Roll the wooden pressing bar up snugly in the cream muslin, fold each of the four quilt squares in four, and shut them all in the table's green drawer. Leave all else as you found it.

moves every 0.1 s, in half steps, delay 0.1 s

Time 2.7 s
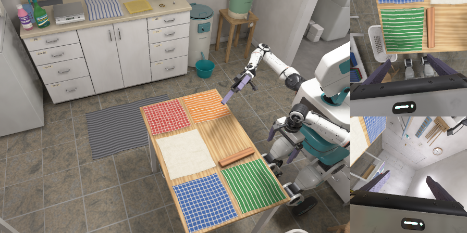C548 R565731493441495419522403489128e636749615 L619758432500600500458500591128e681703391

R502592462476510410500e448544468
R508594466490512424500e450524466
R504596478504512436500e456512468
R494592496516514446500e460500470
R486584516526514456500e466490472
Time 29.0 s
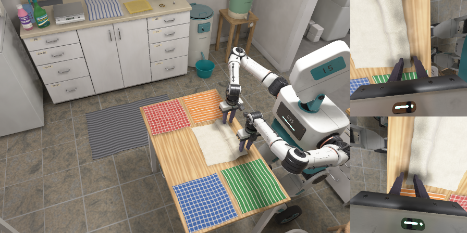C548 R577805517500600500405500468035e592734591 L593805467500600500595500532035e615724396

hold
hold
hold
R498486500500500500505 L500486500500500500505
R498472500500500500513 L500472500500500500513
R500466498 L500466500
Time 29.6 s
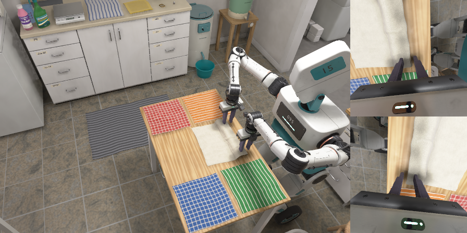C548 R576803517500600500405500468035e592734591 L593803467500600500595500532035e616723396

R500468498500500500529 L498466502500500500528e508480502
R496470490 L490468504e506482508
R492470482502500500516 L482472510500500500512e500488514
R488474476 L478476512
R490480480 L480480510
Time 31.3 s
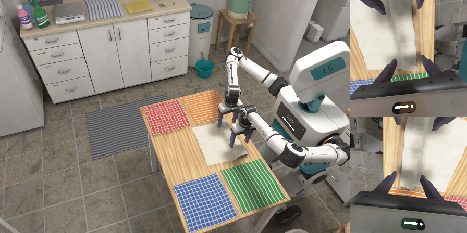C548 R573801507500600501405501468085e584730581 L585801472500600500595500532086e613725404

R500534496 L498536504e494512506
R502534496 L498534502
R500530498 L500530502
R500524500 L500524500
R500512500 L500512502
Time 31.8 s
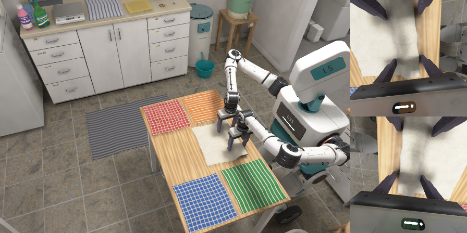C548 R573810507500600501405500468085e583732580 L584810473500600500595500532086e612728405

hold
hold
hold
R500500500498500500460 L500500500500500500460
R500500500498500500460 L500500500500500500460
R502500500500500500460 L500500500500500500460
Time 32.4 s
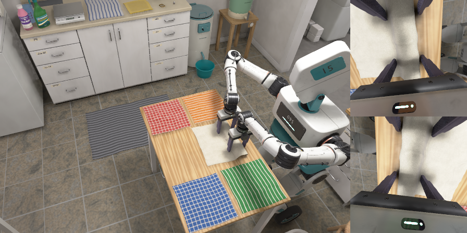C548 R573811507500600500405500468085e583733581 L584811473500600500595500532086e611729405

hold
L500500498500500500460
R500500500500500500460 L500500500500500500490
R500500500500500500490 L500500500500500500490
R500500500500500500490 L500500500500500500490
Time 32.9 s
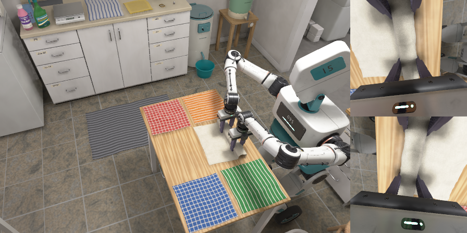C548 R573811506500600500405500468045e583733580 L584811473500600500595500532046e611729405

R500500500500498500490 L500500500500500500490
R500500500500498500490 L500500500500500500490
R500500500500500500490 L500500500500500500490
L498500500500500500490
hold
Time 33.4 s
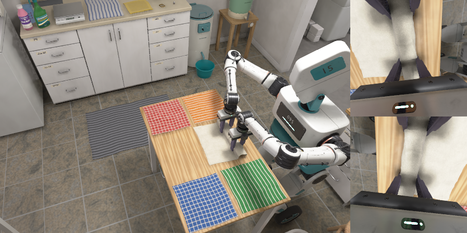C548 R573811506500600500405500468045e583733580 L584811473500600500595500532045e611729405

L500500500
hold
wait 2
R500482500 L500482500
R502462500 L500462500
R502450500 L500450500
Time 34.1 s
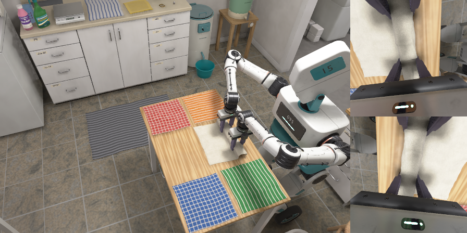C548 R573807506500600500405500468045e584732581 L585808473500600500595500532045e612727404

R502448500 L500448500e510472502
R502446500 L500446500e510470502
R502442500 L502442500e510472502
R502440500 L502440500e510474502
R502440500 L502440500e510474506
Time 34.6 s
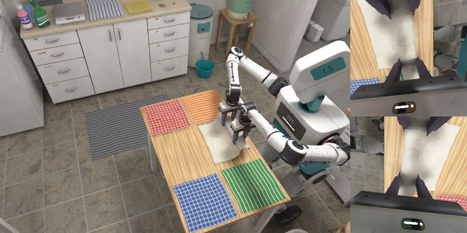C548 R574792507500600500405500468045e586727581 L585792474500600500595500532045e615720404

R500438500 L500438500e512472504
R500438500 L500440500
R502440500 L502442500
R502444500e508474494 L502444500
R502448500e508476494 L502448500
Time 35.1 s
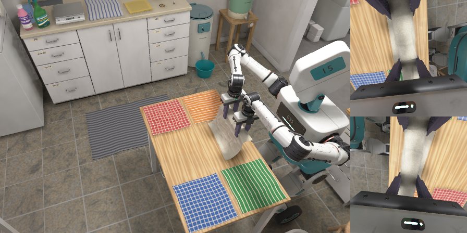C548 R574776507500600500405500468045e588720580 L585776474500600500595500532045e618713406

R500454502e506482494 L500454500
R500460502e504486494 L500460502
R500466500e504486494 L500466500
R500480500 L500482500
L500494500
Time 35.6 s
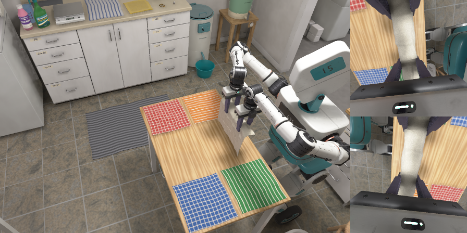C548 R574766507500600500405500468045e589717578 L585766474500600500595500532045e620709407

hold
hold
hold
hold
hold
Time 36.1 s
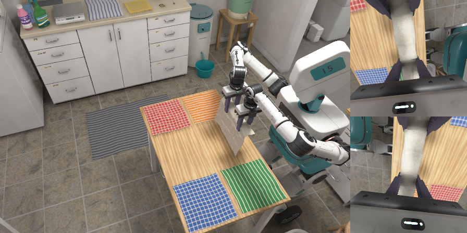C548 R574766507500600500405500468045e589717578 L585766474500600500595500532045e620709407

hold
hold
hold
hold
hold
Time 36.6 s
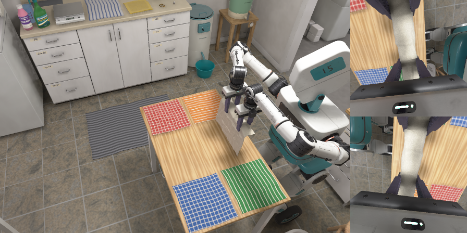C548 R574766507500600500405500468045e589717579 L585766474500600500595500532045e620709407

R494508498 L494508496
R486518494 L486518494
R480524492 L480524492
R478524494 L476526492
R476524494 L476526492
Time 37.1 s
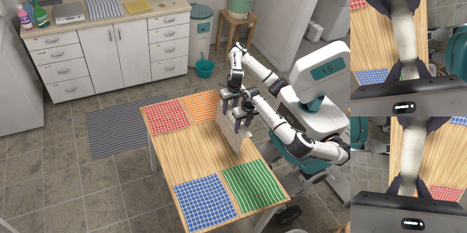C548 R570771505500600500405500468045e587718577 L581771472500600500595500532045e618712407

R476526492 L476526492
R474528490 L474526490
R474528492 L474528490e492512502
R472530492 L472530490e494512502
R472530492 L472530490e492516502
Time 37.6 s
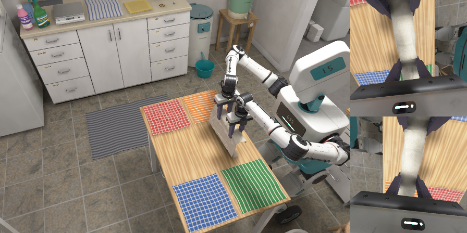C548 R563779503500600500405500468045e584721575 L574779470500600500595500532045e616717407

R470530490 L470532490e490518504
R470532490 L470532490
R470532490 L470532488
R470532490 L468532488
R468532490e490504484 L468532488
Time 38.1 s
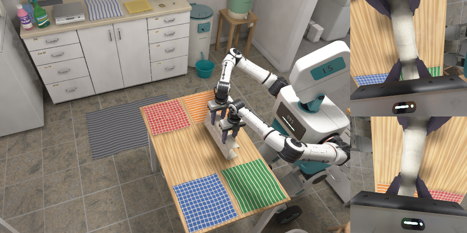C548 R555788500500600500405500468045e580725571 L566788467500600500595500532045e613722408

R468532490 L468532488
R470530490 L470532490
R470532490 L470530490
R470530490 L470530490
R472528490 L470530490
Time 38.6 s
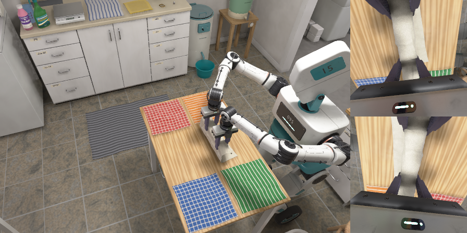C548 R547797497501600500405500468045e577727566 L558796464500600500595500532045e610729410

R472528492 L472528490
R474526492 L472526490
R474524492 L474524490
R474524492 L474524490
R476524492 L474524490
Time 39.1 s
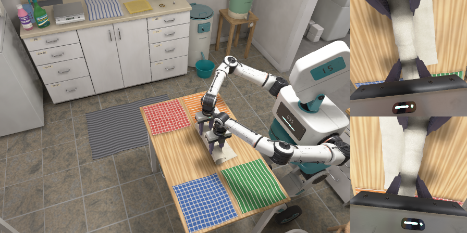C548 R539804495500600500405500468045e574731561 L550804462500600500595500532045e608735414

R476524492 L476522492
R476522492 L476520492
R478520494 L478520492
R482516494 L482516494
R486512496 L486514494
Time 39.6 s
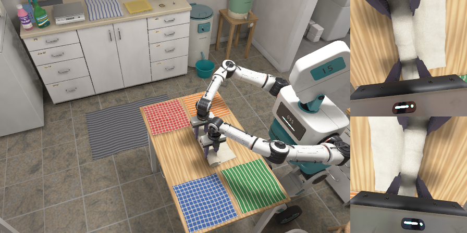C548 R533810493501600500405500468045e572734557 L544810460500600500595500532045e607740418

R492506498 L490506496
hold
hold
R500502500500500500520 L500502500500500500519
Le500494502
hold
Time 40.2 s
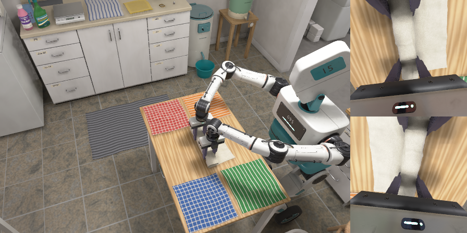C548 R532810492500600500405500468045e571735556 L543810459500600500595500532045e607740419

R500502502
hold
hold
hold
hold
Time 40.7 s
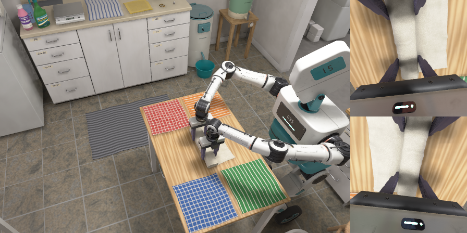C548 R532811493500600500405500468065e571735556 L543811459500600500595500532064e607740419

hold
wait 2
R502478500e502484496 L502478500
R502458500 L504458500
R504454500 L504454502
R508466504500500500494 L508466504500500500495
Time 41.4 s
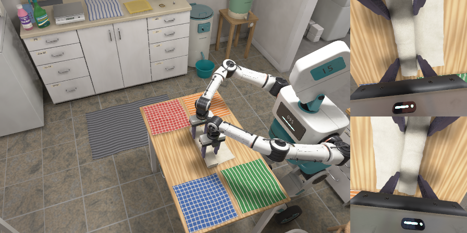C548 R533804493500600500405500468065e572731557 L544804459499600500595500532064e608737419

R520482514 L524482506
R536494524500500500484 L544496510500500498485
R552500536 L564502516e510478454
R562504546500500498479 L578504520500498500492e514472450
R564506546 L582504520e514476456
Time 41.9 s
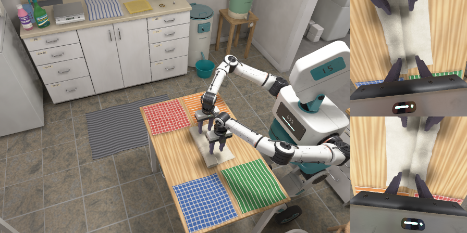C548 R544802500500600499405499468041e577731568 L557802463499600500595501532041e610731409

R560508540502500498496 L574508518500500498496e510484470
R548518532 L558516514
R534528524 L544528510
R520536514 L528536506
R512536506 L514536502
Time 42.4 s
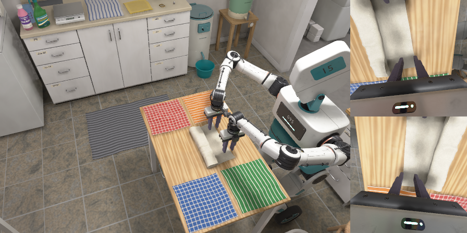C548 R555808508500600500405500468037e581733578 L572808466500600500595500532037e611730404

R506530502500498500500e500504502 L506530502
R500522500 L502524502
R500512500 L500514500
hold
hold
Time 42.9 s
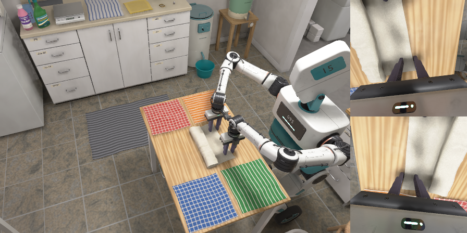C548 R556812508500600500405500468037e581734578 L572812467500600500595500532037e611732403

R502504500500500498493 L500502500500500500493
R502502500500500498487 L502502500500500500490
R502502502 L502502500500500500490
R504504502500500500481 L502502500500500500481
L502502500
R504502502500500498493 L504502500500500498475
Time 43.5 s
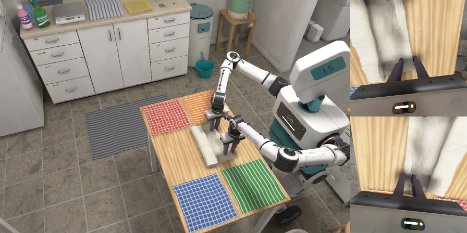C548 R556812508499600500405499468019e582734579 L573812467499600500595501532037e611732403

R504502502
R504504502502502498496 L504502502500500498471
R504504502
R504504502500500500500 L504502502500500500495
R504504502 L504502502
